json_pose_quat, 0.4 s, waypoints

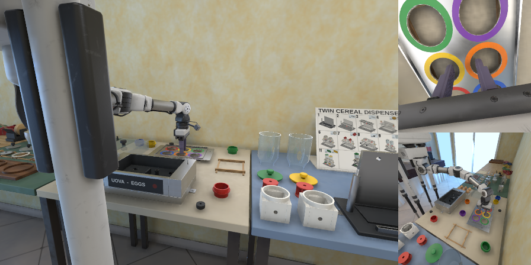R 910 -18 26, 0 0 -100, -100 -5 0, 38. Base. Camera -71 -345 370, 94 23 -23, 24 -97 1
{"arm": {"position": [0.910, -0.018, 0.026], "rotation": [0.000, -0.725, 0.689, 0.001], "gripper": 0.038}, "base": [0.000, 0.000, 0.000]}

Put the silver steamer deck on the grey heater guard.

{"arm": {"position": [0.911, -0.018, 0.019], "rotation": [0.001, -0.726, 0.688, 0.000], "gripper": 0.000}}
